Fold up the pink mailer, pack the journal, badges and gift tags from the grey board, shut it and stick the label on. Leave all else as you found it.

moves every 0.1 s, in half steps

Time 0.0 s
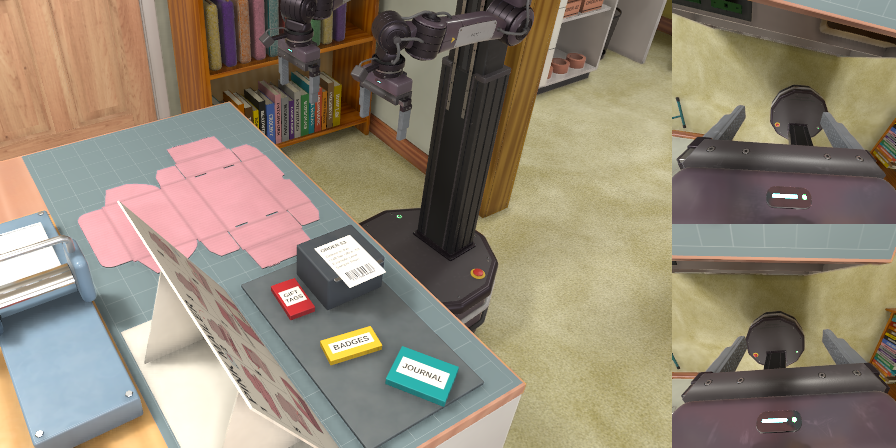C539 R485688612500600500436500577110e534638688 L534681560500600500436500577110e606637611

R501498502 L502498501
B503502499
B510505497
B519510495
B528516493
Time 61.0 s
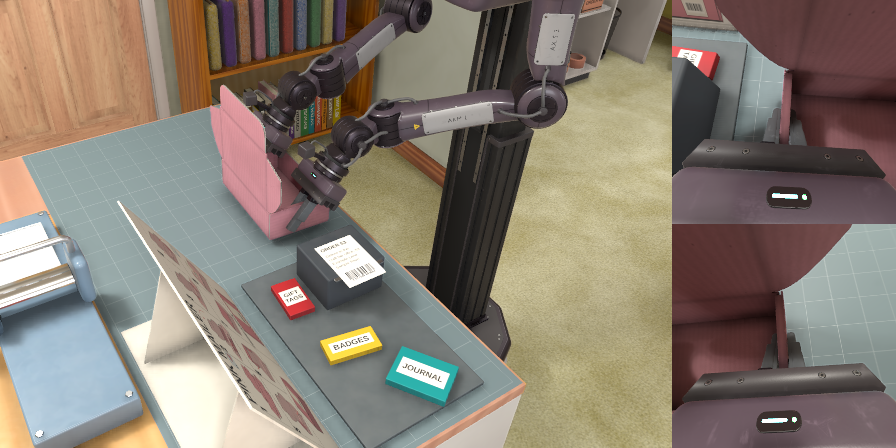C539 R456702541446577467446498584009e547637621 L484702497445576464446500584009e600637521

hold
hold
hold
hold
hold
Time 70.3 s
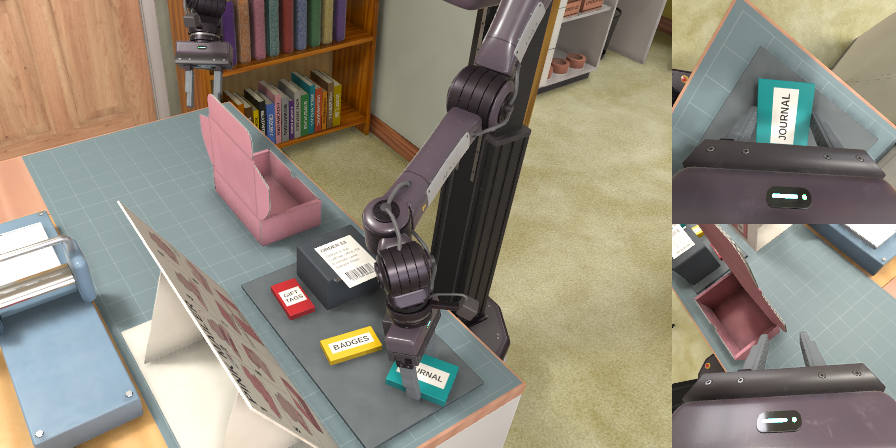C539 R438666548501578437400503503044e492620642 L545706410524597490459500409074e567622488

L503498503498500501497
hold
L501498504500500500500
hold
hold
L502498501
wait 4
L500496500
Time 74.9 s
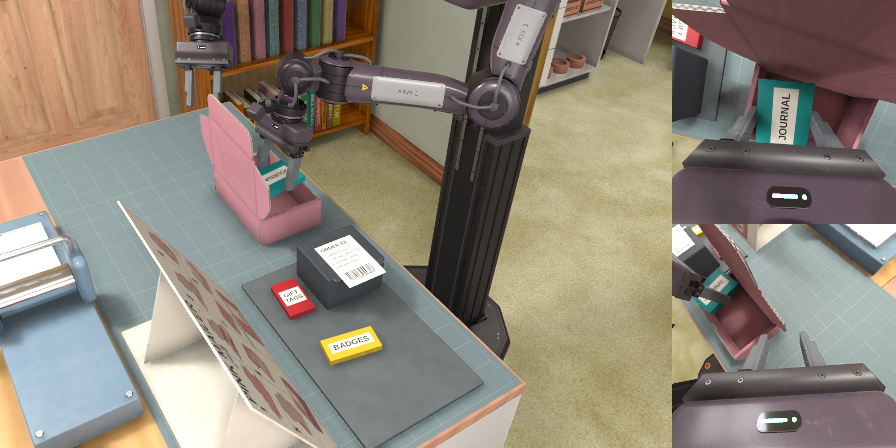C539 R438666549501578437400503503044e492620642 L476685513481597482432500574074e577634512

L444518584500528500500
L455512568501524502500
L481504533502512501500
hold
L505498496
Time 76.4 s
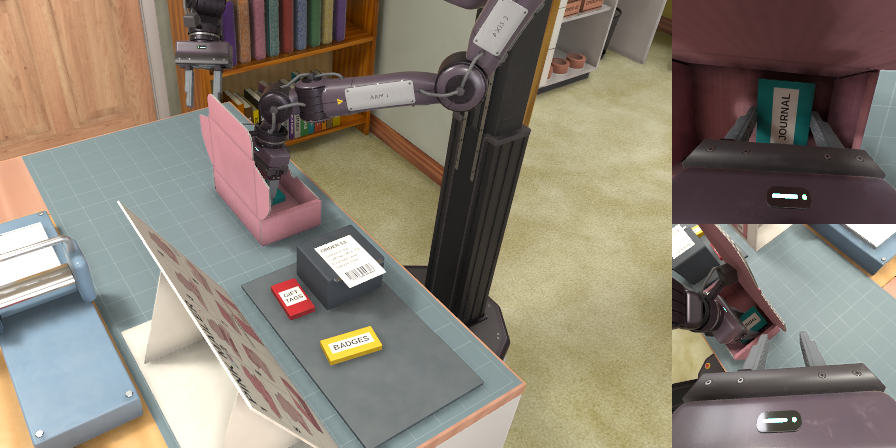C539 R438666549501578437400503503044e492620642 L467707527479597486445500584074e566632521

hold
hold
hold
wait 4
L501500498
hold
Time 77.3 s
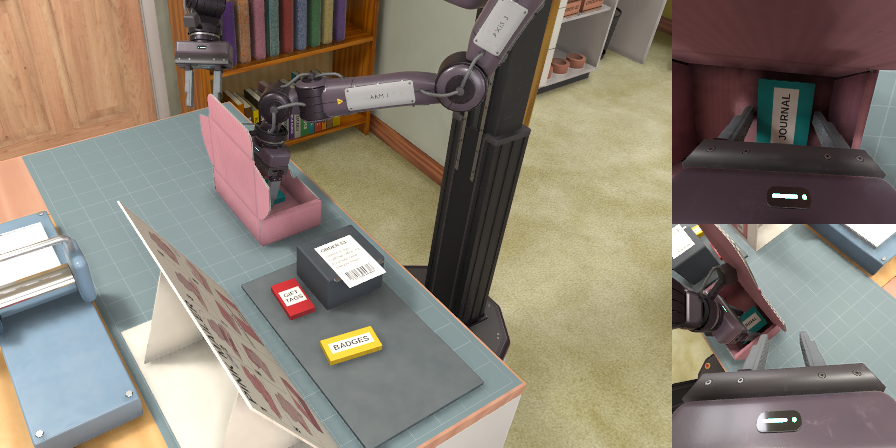C539 R438666549501578437400503503044e492620642 L466707527479597486445500584085e565632521

hold
hold
L504454499
L504412499
L508402491
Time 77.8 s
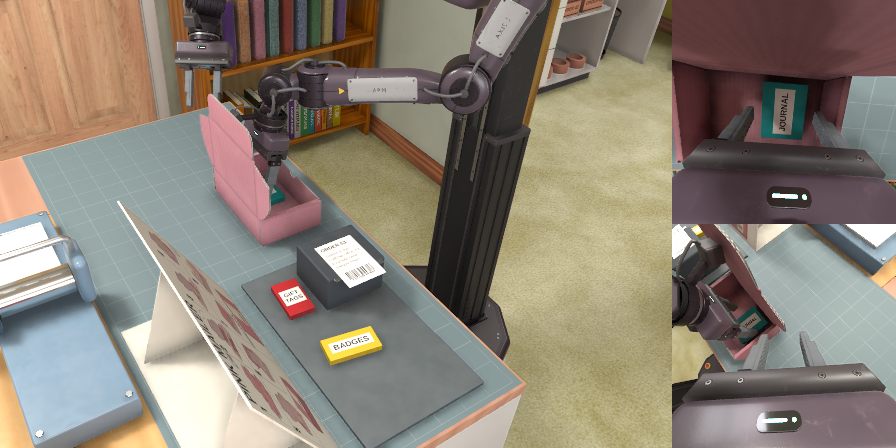C539 R438666549501578437400503503044e492620642 L466695526478597486445500584085e567632519

L515414481
L531442455500502500500
L548470429500502500497
L556484414500502500500
L558486414500502500495
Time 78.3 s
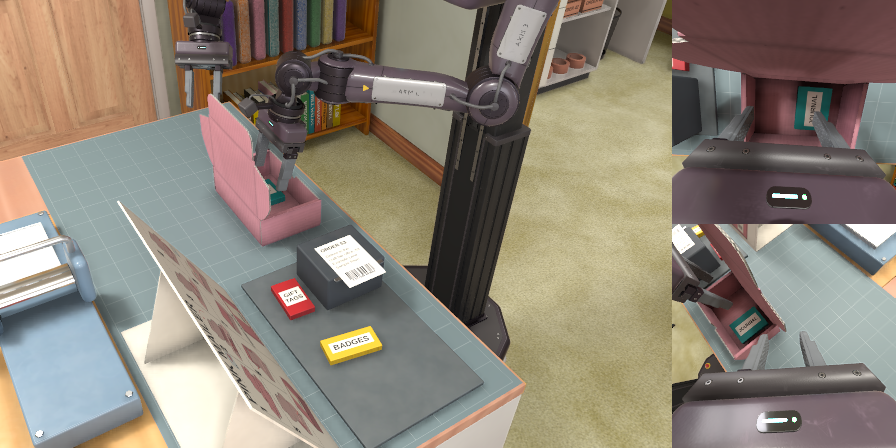C539 R438666549501578437400503503044e492620642 L475683512478597487446499584085e578635515

L556488416498504501500
L556494416498504501500
L556498416499504498500
L556500414499504498496
L556500414500504500500
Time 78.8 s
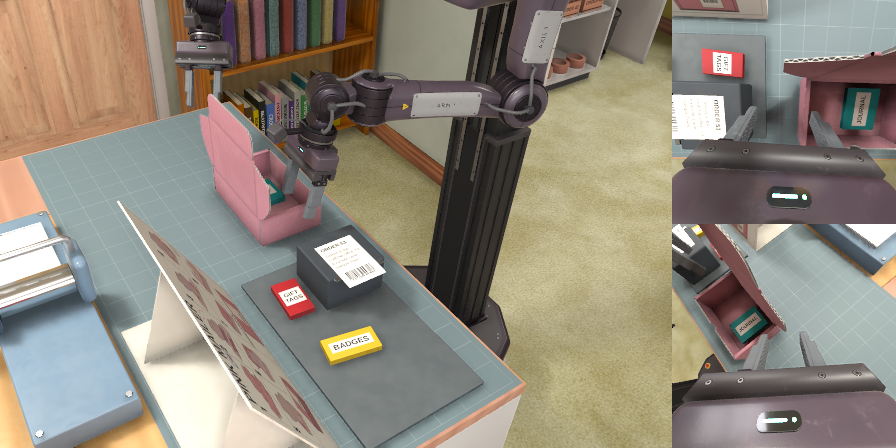C539 R438666549501578437400503503044e492620642 L492682486478597487450500587076e591637517

L553500413500504500497
L546500411500504500500
L539502407498504501497
R502498499 L535502406498504501500
L532500405500504500500
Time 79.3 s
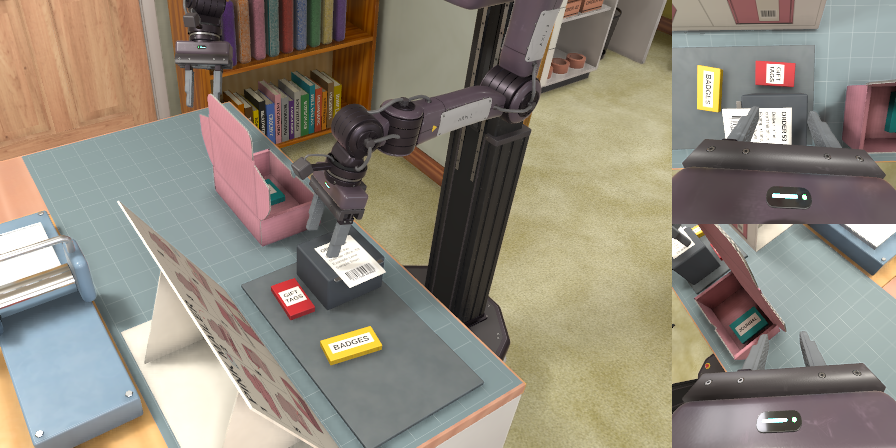C539 R438666549501578437400503503044e492620642 L503682460477597488454500589070e589637522

L534502404500506500500
L534502404500506500495
L535502406500504500500
L535500406498504499500
L534500404498504499500
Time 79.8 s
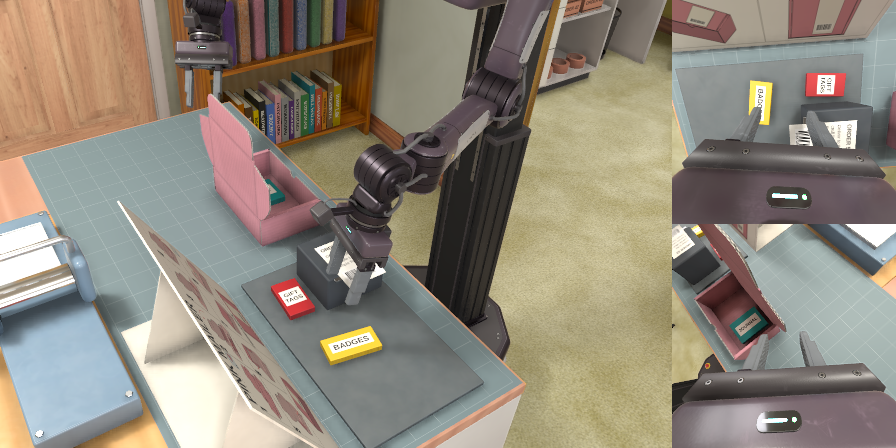C539 R438666548501578437400503503044e492620642 L512683434477597489459500591065e579635513

L532500411500504500500
L522500448e491488455
L508498485498500501497e502496479
L502498501498500501500
hold
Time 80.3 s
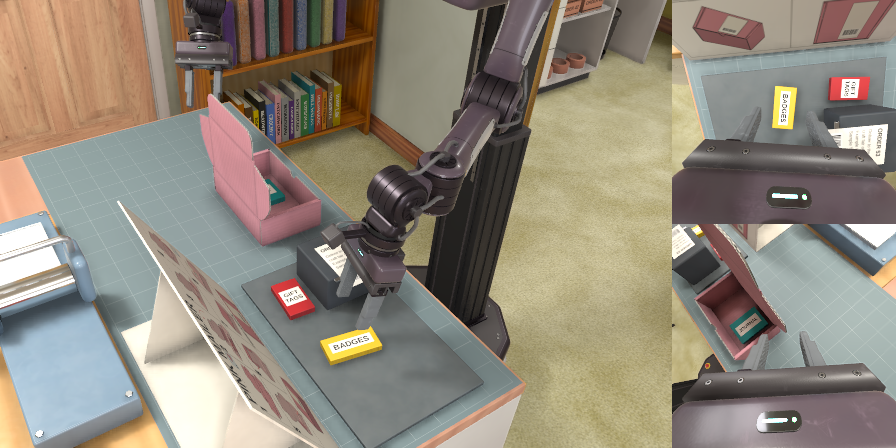C539 R438665548501578437400503503044e492620642 L515684424476597490461500592062e576633505

hold
hold
hold
hold
hold
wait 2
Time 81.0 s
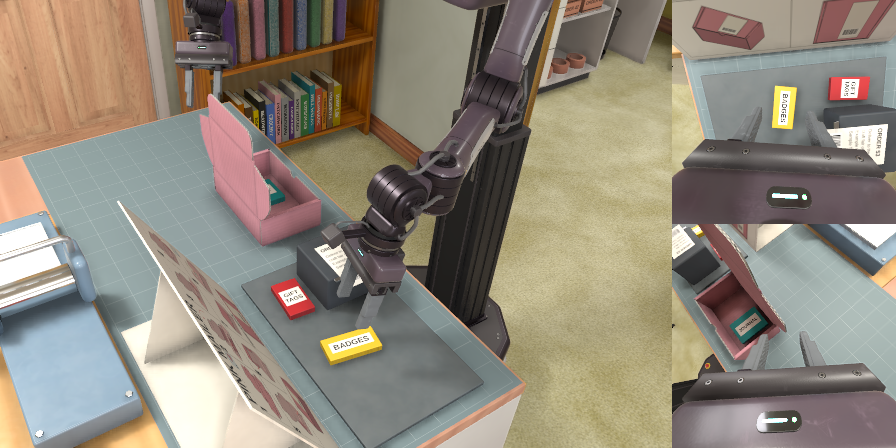C539 R438665548501578437400503503044e492620642 L515684424476597490461500592062e576633505

hold
L501498504
hold
hold
hold
L504536501500500500506
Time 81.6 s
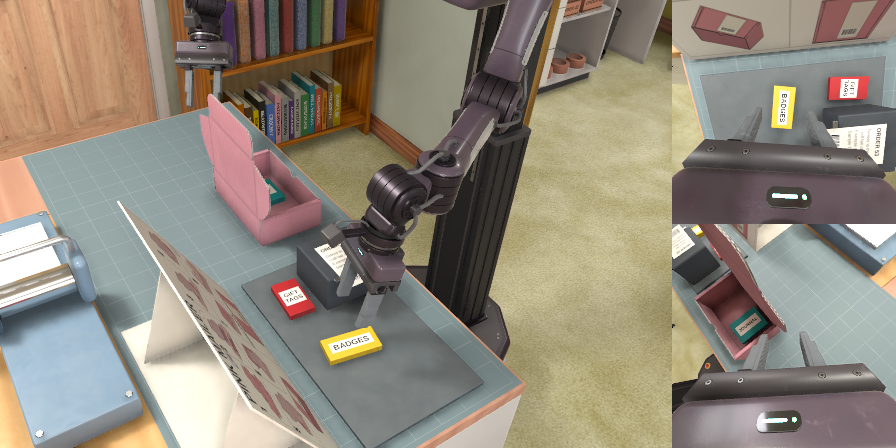C539 R438666548501578437400503503044e492620642 L515684424476597490461500592062e576633505

L506572500
L506582500
L504574499
L502558501
L502536501
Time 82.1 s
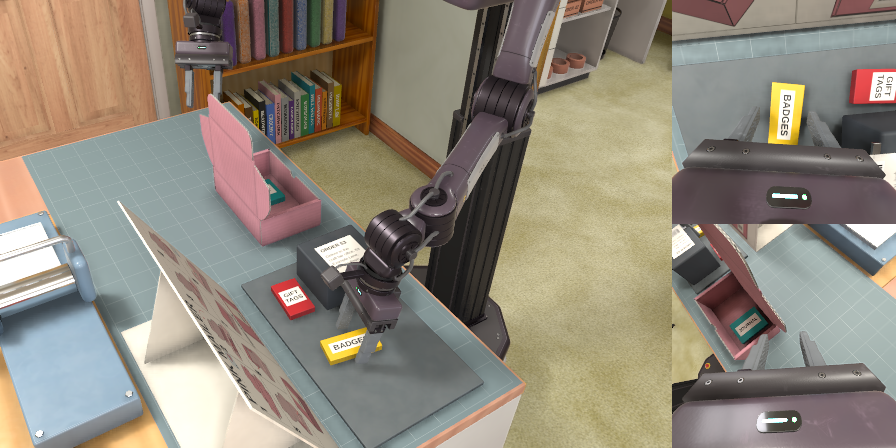C539 R438666548501578437400503503044e492620642 L516704424476597490461500592068e580633501

L501516504
hold
hold
L502498501500500500497
L502498499500500500496
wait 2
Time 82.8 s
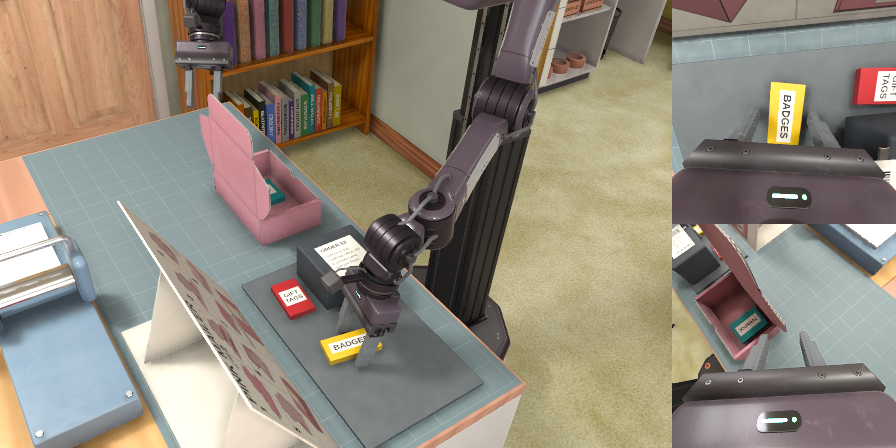C539 R438666548501578437400503503044e492620642 L516706424476597490461500592068e581633500

hold
L501498502500500500497
hold
L502498501500500500497
hold
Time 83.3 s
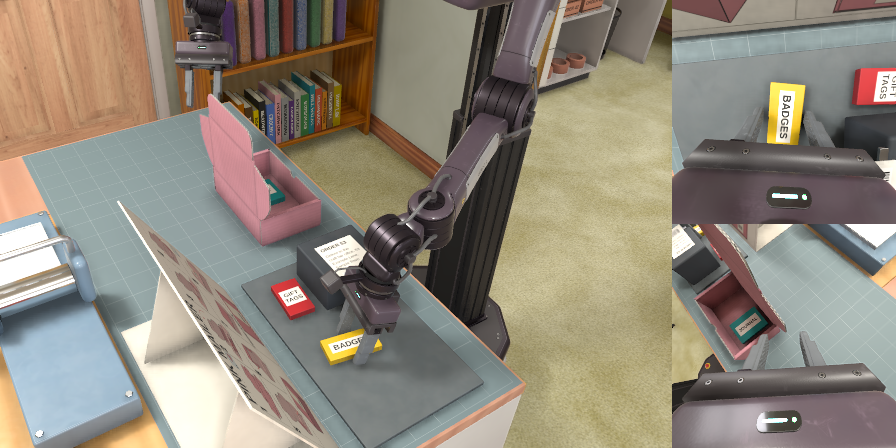C539 R438666548501578437400503503044e492620642 L516706424477597490461500592058e580632500

L502498501500500500497
hold
L501498502500500500497
hold
L502498501500500500497
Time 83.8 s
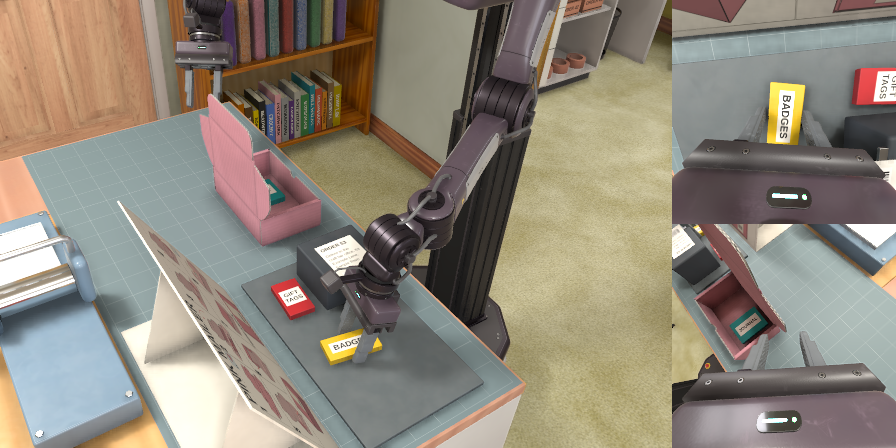C539 R438666548501578437400503503044e492620642 L516706424477597490461500592052e580632500

hold
L502498501501500502497
hold
L501498502498500501497
hold
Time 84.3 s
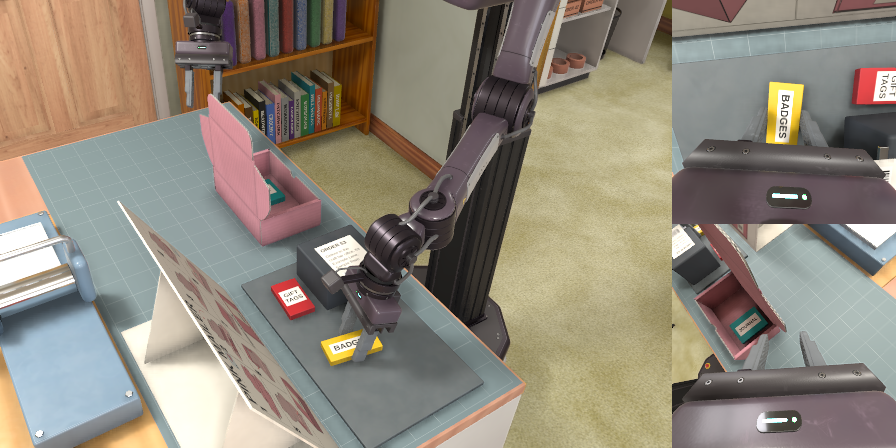C539 R438666548501578437400503503044e492620642 L516706424476597490461500592046e581633501

L502498501500500500500
hold
hold
L502452499
L501406502
L499396511
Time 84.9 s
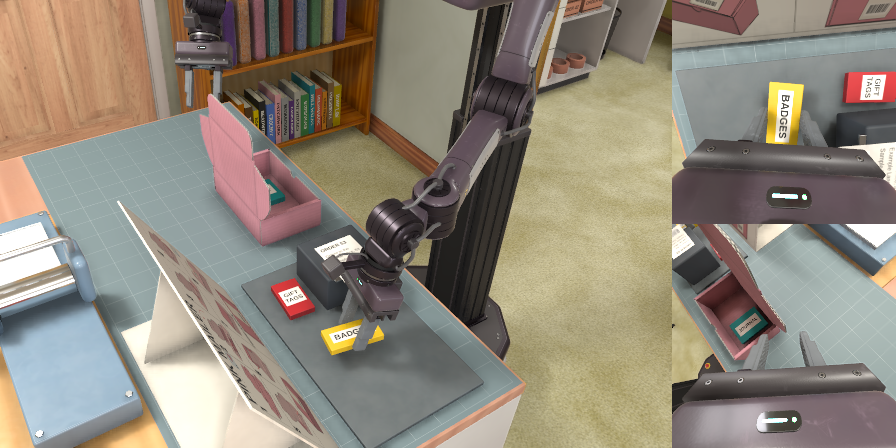C539 R438666548501578438400503503044e492620642 L516696424476596489461500592045e580633503

L496410522
L484442551500498500500
L474474581502494499500
L468492597502494499500
L466496602500494500500
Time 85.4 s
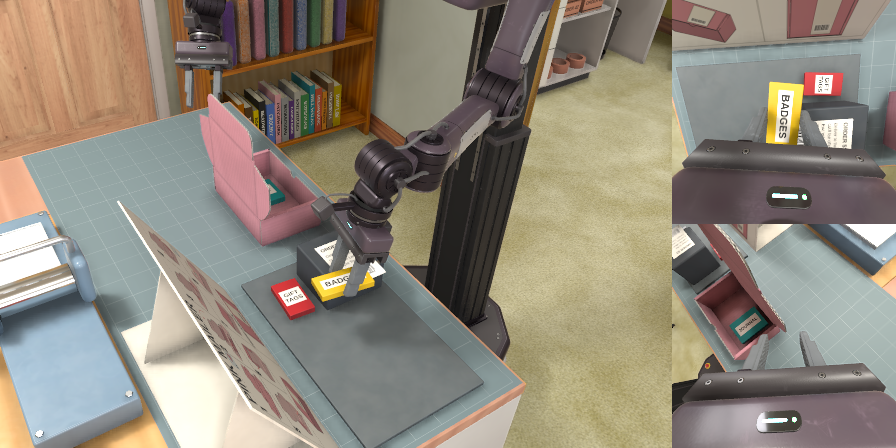C539 R438666548501578437400503503044e492620642 L511682437476597489458500591045e580636515

L468498601500494500500
L468500601500494500500
L468500601500494500500
L467500600501494502500
L465498598501494502500
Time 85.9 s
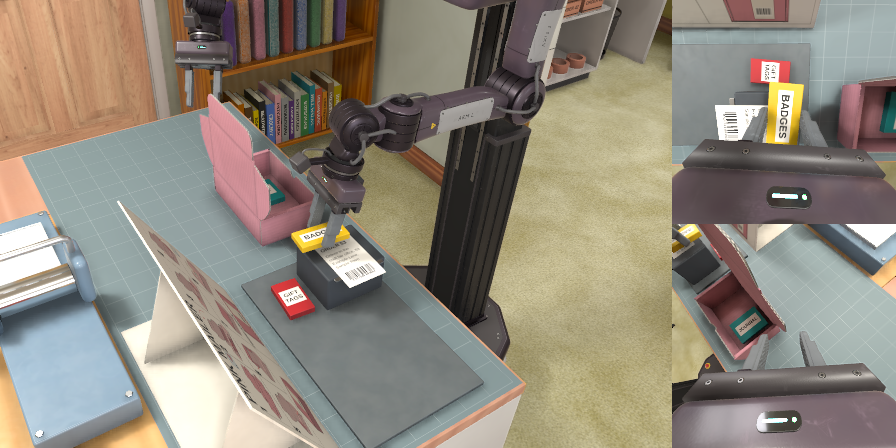C539 R438666549501578437400503503044e492620642 L501682466477597487452501588045e591638521

L461498599502494499500
L453500595502494499500
L448500591500494500500
L445502587
L445508587501496502500
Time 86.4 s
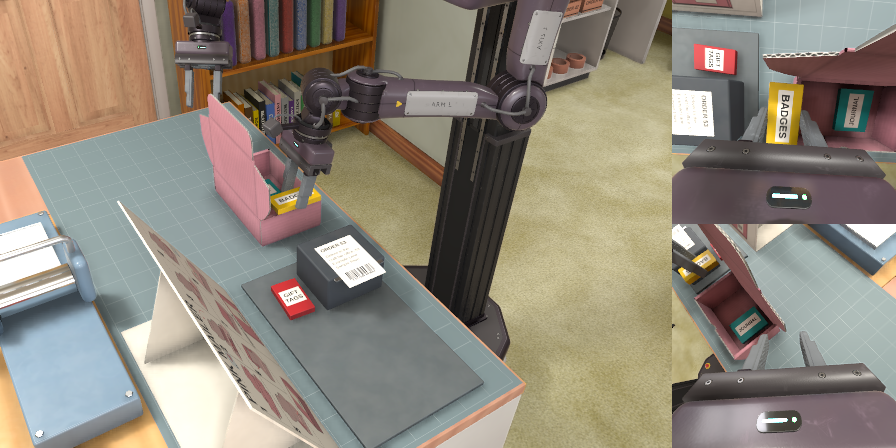C539 R438666549501578437400503503044e492620642 L487682495479597486447501585045e588637514

L447522587
L456534578501498502500
L476524547
hold
hold
